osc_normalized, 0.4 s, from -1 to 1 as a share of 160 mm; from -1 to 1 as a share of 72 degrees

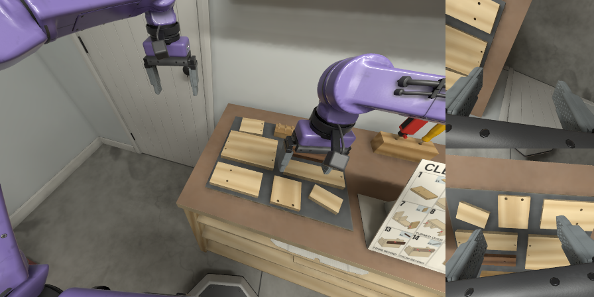R 389 -170 260, 0 0 -100, 0 100 0, 94. L 565 165 345, 0 0 -100, 0 100 0, 94. Base. Head 4 49. Camera 130 8 607, 65 4 -76, 7 -100 0

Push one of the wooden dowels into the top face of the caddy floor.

[-0.006, -0.006, 0.003, 0.000, 0.000, 0.000, -1.00, 0.001, -0.004, 0.002, 0.000, 0.000, 0.000, -1.00, -0.003, 0.000, 0.018, 0.000, 0.000]
